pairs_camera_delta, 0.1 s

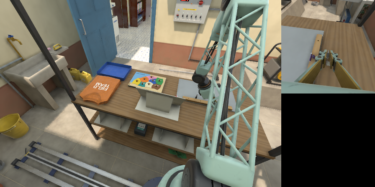R 609 108 968, 60 69 41, -32 68 -66, 12. Base. Camera 826, 0 -70 -71

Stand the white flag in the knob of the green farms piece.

position x=-31 y=-44 z=-5 rotation rx=+2.0 ry=-4.6 rz=+4.6 grip=-12 | base forward=+0 left=+0 turn_left=+0.0
